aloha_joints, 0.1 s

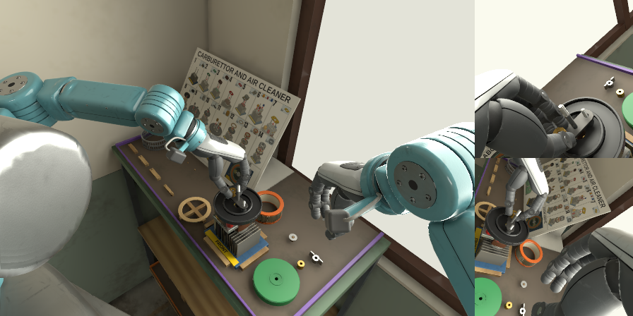R joints 142 80 -84 121 112 -88 15, 400 -304 265, 0 0 -100, 84 54 0, 23, tips 15 28 124, 23 65 125, 7 65 126. L joints 117 14 -87 98 85 -57 51, 486 -111 165, -13 -21 -97, -73 68 -5, 5, tips 21 -38 123, 23 -59 124, 6 -58 123. Torso joints 196. Base. Camera 82 -282 620, 71 28 -64, 40 -92 4
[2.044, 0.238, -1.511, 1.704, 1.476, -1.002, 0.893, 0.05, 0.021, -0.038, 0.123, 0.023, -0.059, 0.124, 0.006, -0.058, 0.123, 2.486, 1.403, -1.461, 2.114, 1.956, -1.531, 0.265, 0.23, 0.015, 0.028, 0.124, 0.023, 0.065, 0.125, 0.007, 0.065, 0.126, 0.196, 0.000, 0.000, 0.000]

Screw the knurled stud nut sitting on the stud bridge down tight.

[2.011, 0.242, -1.483, 1.661, 1.553, -0.985, 0.716, 0.00, 0.012, -0.050, 0.118, 0.023, -0.054, 0.122, 0.006, -0.055, 0.122, 2.486, 1.403, -1.460, 2.113, 1.956, -1.531, 0.265, 0.24, 0.015, 0.028, 0.124, 0.023, 0.065, 0.125, 0.007, 0.065, 0.126, 0.196, 0.000, 0.000, 0.000]
